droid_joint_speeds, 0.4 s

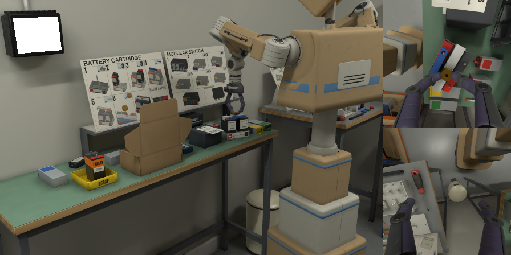R joints -44 136 27 118 -52 15 61, 341 -378 177, 0 0 -100, 0 100 0, 126, tips 0 -74 146, 0 74 147. L joints 109 12 -127 93 -56 17 11, 413 164 133, 0 -1 -100, 94 35 0, 17, tips 0 17 145, 0 -17 146. Torso joints 620. Base. Camera -1063 1305 602, 82 -49 -28, -52 -85 -2

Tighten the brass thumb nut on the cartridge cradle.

[-0.01, 0.01, 0.00, -0.01, 0.00, 0.00, 0.00, 0.00, 0.000, 0.000, 0.000, 0.000, 0.000, 0.000, -0.02, 0.00, 0.02, -0.01, -0.03, -0.03, -1.98, 0.98, 0.000, 0.000, 0.000, 0.000, 0.000, 0.000, 0.002, 0.000, 0.000, 0.000]
